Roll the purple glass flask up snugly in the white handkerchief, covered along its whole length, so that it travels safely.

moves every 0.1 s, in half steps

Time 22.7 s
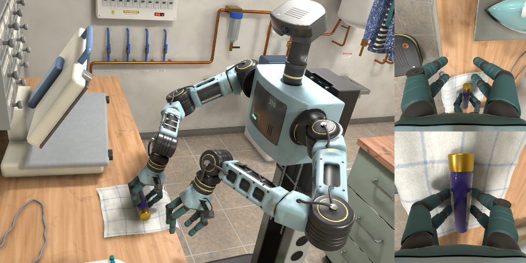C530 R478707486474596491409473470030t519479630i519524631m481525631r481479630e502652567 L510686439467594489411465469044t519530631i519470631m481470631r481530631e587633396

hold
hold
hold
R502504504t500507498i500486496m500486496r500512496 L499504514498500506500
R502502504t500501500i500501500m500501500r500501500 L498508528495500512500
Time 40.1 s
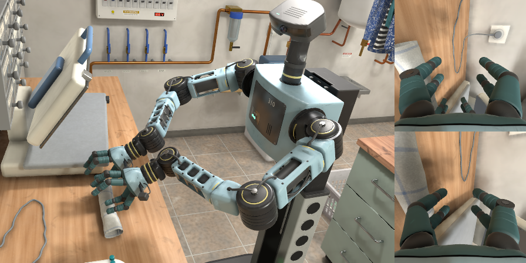C530 R439688492420554473448416483046t519469631i519531631m481531631r481469631e499646580 L454681456417548472454412485066t519541631i519459631m481459631r481541631e555644418

R609460535512500467500 L606492489513500459500
R609460537512500467500 L606492491513500457500
R596466534512500469500r500499500 L594492492511500461500
R580472529510500475500 L578494493510498467500
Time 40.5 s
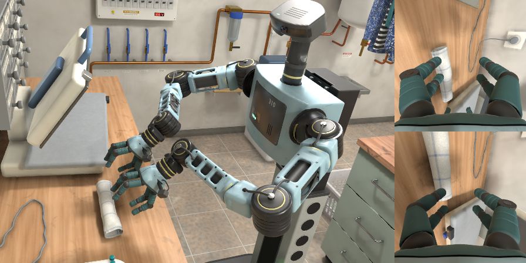C530 R456682497431569477435427478049t519467631i519533631m481533631r481468631e499642587 L471680454430567477436426479066t519541631i519459631m481459631r481541631e561640411

R553482519507500484500 L552496497507498478500
R529490510 L528498498
hold
hold
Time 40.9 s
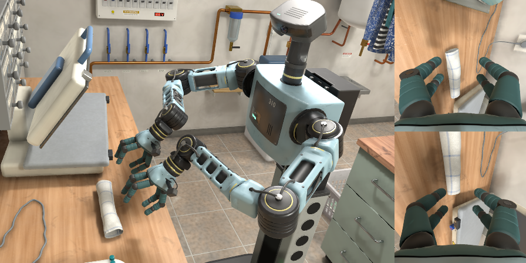C530 R462680500436574479430433476049t519467631i519533631m481533631r481467631e498641588 L477680454436574478430433477066t519541631i519459631m481459631r481541631e563639409

R504498502500500498500
hold
hold
hold
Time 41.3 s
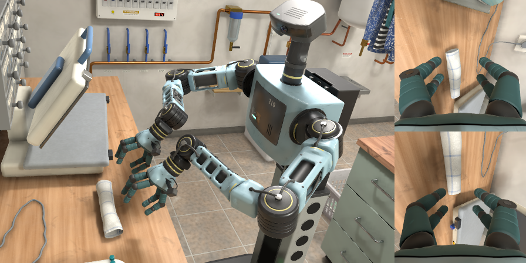C530 R462680500437574479429433476049t519467631i519533631m481533631r481467631e498641588 L477680454437574478430433476066t519541631i519459631m481459631r481541631e563639409

hold
hold
hold
hold
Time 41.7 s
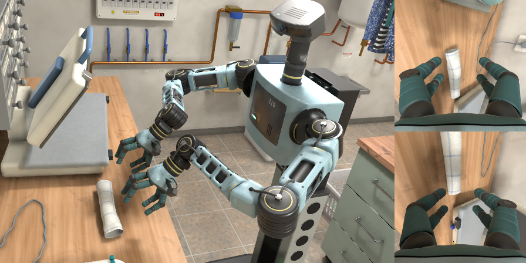C530 R462680500437574479429433476049t519467631i519533631m481533631r481467631e498641588 L477680454437574478430433476066t519541631i519459631m481459631r481541631e563639409

hold
hold
hold
hold
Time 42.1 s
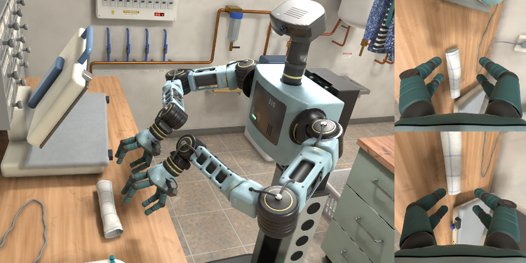C530 R462680500437574479429433476049t519467631i519533631m481533631r481467631e498641588 L477680454437574478430433476066t519541631i519459631m481459631r481541631e563639409

done
